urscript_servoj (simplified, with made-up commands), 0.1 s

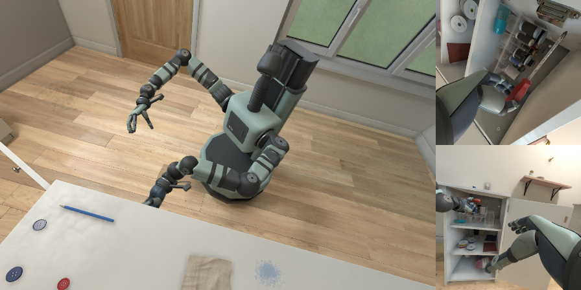R joints 144 60 26 105 -13 -19 -30, 549 -181 634, 11 79 -60, 88 20 43, 81, tips 13 -10 103, 18 89 104, 3 90 105, -11 90 102. L joints 102 23 87 78 56 73 138, 710 199 689, 77 31 56, -48 -28 83, 17, tips 10 -24 104, 21 -52 105, 5 -53 105, -8 -32 49. Torso joints 214. Camera 716 445 1333, -46 -43 -78, -80 57 17
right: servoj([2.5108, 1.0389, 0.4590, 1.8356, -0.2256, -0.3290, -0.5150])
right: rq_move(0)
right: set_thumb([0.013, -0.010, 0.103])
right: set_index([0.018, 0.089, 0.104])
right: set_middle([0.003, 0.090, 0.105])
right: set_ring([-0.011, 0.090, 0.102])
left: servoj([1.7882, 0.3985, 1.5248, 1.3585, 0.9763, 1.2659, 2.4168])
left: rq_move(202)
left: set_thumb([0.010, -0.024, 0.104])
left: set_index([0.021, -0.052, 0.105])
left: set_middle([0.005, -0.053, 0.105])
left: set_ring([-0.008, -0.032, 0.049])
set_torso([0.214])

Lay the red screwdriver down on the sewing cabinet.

left: servoj([1.7245, 0.3365, 1.8407, 1.2667, 1.3062, 1.2094, 2.4918])
left: rq_move(250)
left: set_thumb([0.015, -0.055, 0.090])
left: set_index([0.018, -0.037, 0.099])
left: set_middle([0.004, -0.037, 0.097])
left: set_ring([-0.008, -0.031, 0.049])
